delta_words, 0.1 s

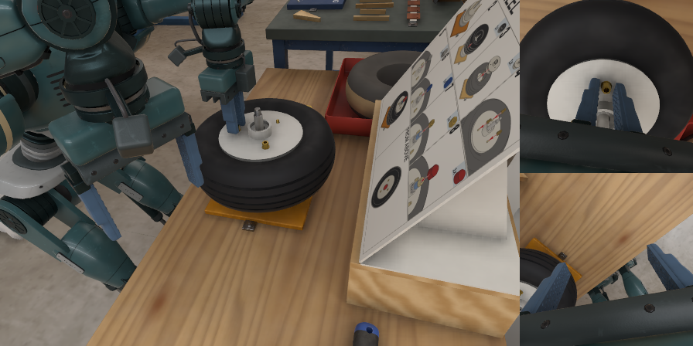R -145 274 287, 1 100 0, -74 1 -68, 97. L -82 370 580, 0 100 0, 42 0 91, 18. Base. Camera 529, -7 65 76, 100 10 0

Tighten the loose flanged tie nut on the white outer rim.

R right 0 L right 0 ccw 28 B500500500
